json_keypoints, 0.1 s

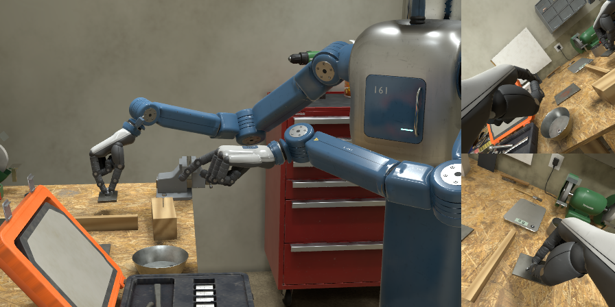R 570 -790 106, 18 20 -96, 69 -72 -2, 0, tips 21 54 176, 23 78 178, 9 64 89, -14 61 80, -31 60 72. L 610 -300 191, 40 -36 -85, -59 61 -53, 0, tips 46 -111 134, 41 -155 172, 8 -57 91, -14 -54 83, -31 -53 77. Camera 1780 755 698, -74 -63 -24, -65 76 0
{"right": {"points": [548.2, -814.2, 221.4, 563.4, -783.2, 106.1, 577.2, -797.6, 105.7], "thumb": [20.6, 54.4, 176.4], "index": [23.3, 77.5, 178.5], "middle": [9.3, 64.1, 88.6], "ring": [-14.3, 60.8, 79.6], "little": [-31.2, 59.7, 71.9]}, "left": {"points": [562.1, -256.8, 292.8, 603.7, -293.4, 185.8, 615.4, -305.6, 196.5], "thumb": [46.2, -110.9, 133.7], "index": [41.3, -155.4, 172.4], "middle": [7.8, -57.2, 90.8], "ring": [-13.8, -53.7, 83.4], "little": [-30.9, -53.0, 76.9]}}

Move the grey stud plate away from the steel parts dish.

{"right": {"points": [535.7, -833.3, 190.9, 551.2, -804.6, 75.0, 564.5, -819.8, 74.7], "thumb": [25.8, 71.1, 171.1], "index": [26.7, 59.9, 171.9], "middle": [9.3, 64.1, 88.4], "ring": [-14.9, 60.6, 79.7], "little": [-30.6, 59.6, 71.8]}, "left": {"points": [562.2, -256.9, 292.6, 603.8, -293.4, 185.7, 615.6, -305.6, 196.3], "thumb": [46.2, -110.8, 133.6], "index": [41.5, -155.2, 172.5], "middle": [7.8, -57.3, 90.7], "ring": [-14.1, -53.0, 83.4], "little": [-30.5, -53.1, 77.0]}}
